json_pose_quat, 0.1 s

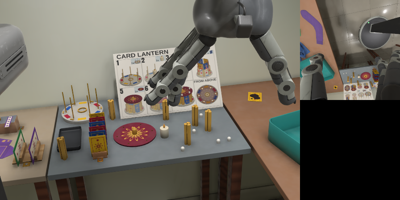R 37 -470 413, 0 0 -100, 0 100 0, 152, tips 0 -92 176, 30 122 160, 0 89 178, -30 122 160. Camera -506 -407 688, 88 11 -46, 9 -99 -6
{"arm": {"position": [0.037, -0.470, 0.413], "rotation": [0.000, 0.000, -1.000, 0.000], "gripper": 0.152, "thumb": [0.000, -0.092, 0.176], "index": [0.030, 0.122, 0.160], "middle": [0.000, 0.089, 0.178], "ring": [-0.030, 0.122, 0.160]}}

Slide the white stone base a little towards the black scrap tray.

{"arm": {"position": [0.056, -0.456, 0.406], "gripper": 0.135, "thumb": [0.000, -0.080, 0.176], "index": [0.030, 0.125, 0.157], "middle": [0.000, 0.077, 0.178], "ring": [-0.030, 0.125, 0.157]}}
